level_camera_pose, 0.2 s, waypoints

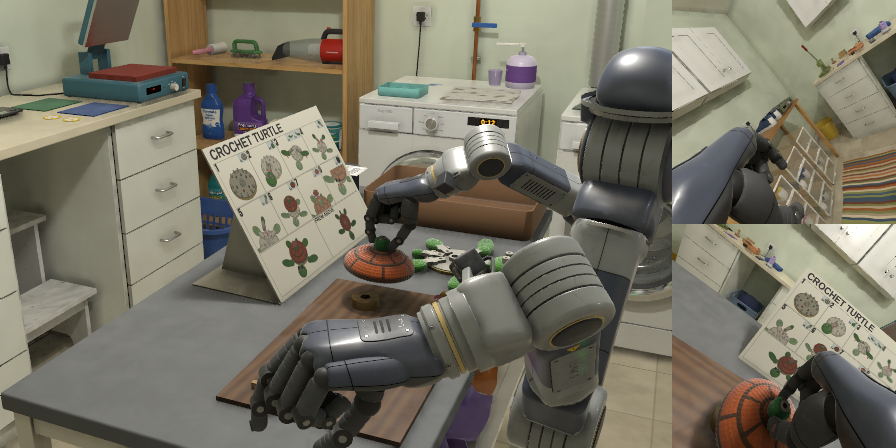R 80 479 1217, -26 96 8, -88 -27 39, 11, tips 15 29 124, 15 64 125, 6 45 62, -10 43 56, -22 42 51. L -35 372 523, -49 87 -4, 87 50 6, 27, tips 15 -18 124, 15 -76 125, 7 -44 74, -10 -40 66, -21 -39 60. Base. Camera 597, 0 35 94, 100 0 0
R520620554474596508412473539011t500500500i500500500m500500500r500500500l500500500 L491593381451587496587550506027t500500500i500500500m500500500r500500500l500500500 B500500500

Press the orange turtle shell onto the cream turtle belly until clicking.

R535617570478597510411476540000t501517495i502484495m500499501r500501500l501499501 L491593381451587497587549505026i501501500r500499499l499500500
